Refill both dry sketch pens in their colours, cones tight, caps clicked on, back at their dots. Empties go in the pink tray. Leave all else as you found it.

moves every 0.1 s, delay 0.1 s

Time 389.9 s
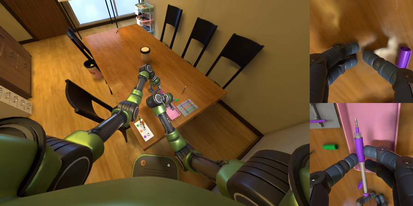C557 R526667358522593529418534453005t500488645i512510646m488510646e541653265 L498681401496600499600504493009t500512644i512487646m488486646e463626319

Lt500509502i500498500
Lt500508502i500501500
Lt500507502
Lt500507502
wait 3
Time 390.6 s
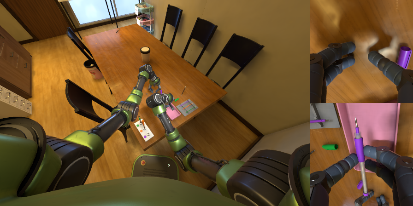C557 R526667358522593529418534453005t500488645i512510646m488510646e541653265 L498681401496600499600504493018t500519645i512483647m488484647e463626319

Lt500505502
L501500499
L501498499
L501494499
L501490499t500503502
L501486499t500499500
L500483498t500496499
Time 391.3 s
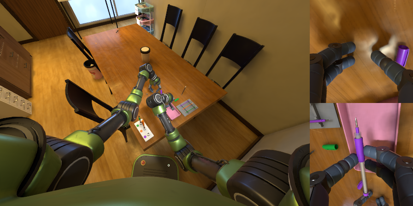C557 R527667361522593529418534454005t500488645i512510646m488510646e542653268 L500680405496600499600504493023t500523647i512483647m488484647e464626322

L500484498t500495498
L500487499
L500492499
hold
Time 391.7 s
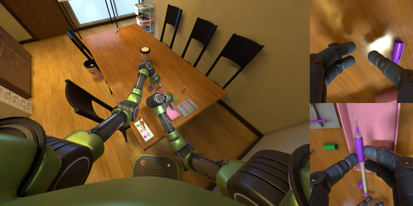C557 R526667358522593529418534453005t500488645i512510646m488510646e541653265 L498675401496600499600504493018t500518645i512483647m488484647e463625319

hold
hold
R501499499503500502500
R501499498506500503500
R502500497511500507500
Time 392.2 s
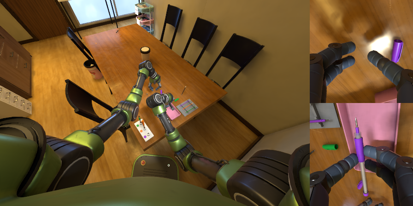C557 R526667358521593530418534454005t500488645i512510646m488510646e542653265 L498674401496600499600504493018t500518645i512483647m488484647e463625319

R502501495515500509500
R503501494519500512500
R504500494521500513500
R504501494521500513500
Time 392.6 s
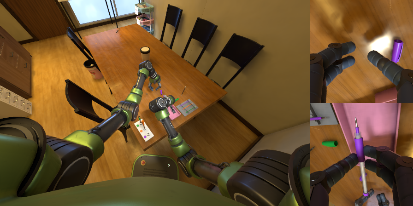C557 R526667357513589543415532459005t500488645i512510646m488510646e546655257 L498674401496600499600504493018t500518645i512483647m488484647e463625319

R504501494520500513500
R503501495516500510500i500489496
R502500495512500508500
R501500497507500504500
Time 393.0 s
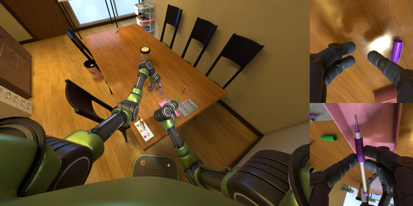C557 R527667356500578563410528466005t500488645i512510646m488510646e554657245 L498674401496600499600504493018t500518645i512483647m488484647e463625319

R500500498
hold
hold
R499498501
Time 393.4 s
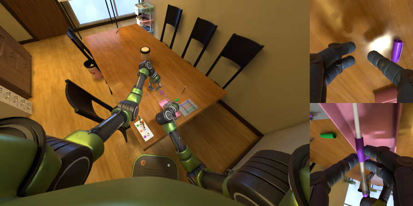C557 R527667356498574567409527467005t500488645i512511646m488510646e555657242 L498674401496600499600504493018t500518645i512483647m488484647e463625319

R497495503
R495491508
R492488511
R490485515
